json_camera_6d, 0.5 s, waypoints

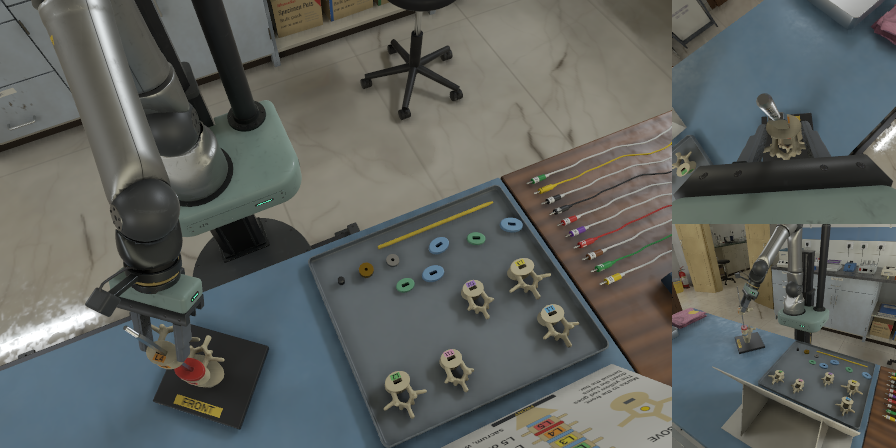R -245 174 691, -8 86 50, -96 -20 20, 49. Base. Camera 904, -7 -48 -87
{"arm": {"position": [-0.245, 0.174, 0.691], "rotation": [-0.276, 0.465, -0.841, -0.958, -0.205, 0.201], "gripper": 0.049}, "base": [0.000, 0.000, 0.000]}

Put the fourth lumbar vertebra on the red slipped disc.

{"arm": {"position": [-0.240, 0.213, 0.761], "rotation": [-0.277, 0.466, -0.840, -0.958, -0.203, 0.202], "gripper": 0.039}, "base": [0.000, 0.000, 0.000]}
